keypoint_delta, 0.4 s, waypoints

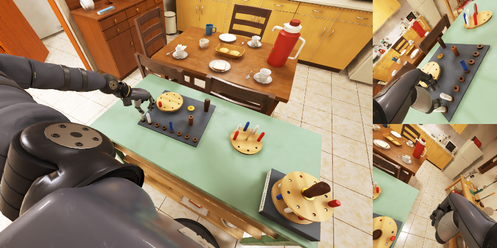R 515 267 127, 0 100 0, 63 0 78, 0, tips 21 44 80, 18 48 125, 6 44 75, -10 40 66, -23 39 60. L -193 559 517, 0 100 0, -78 0 -63, 22, tips 15 -28 125, 23 -66 126, 7 -65 125, -10 -40 66, -21 -39 59. Base. Head 39 52. Camera 673, 0 79 61, 100 0 0

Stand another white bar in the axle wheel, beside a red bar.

R501500500t500500500i500500500m500499500r500500501l500499501 L500511498495500497502500502t500501500i500500500m500500500r500500500l500500500 B500500500
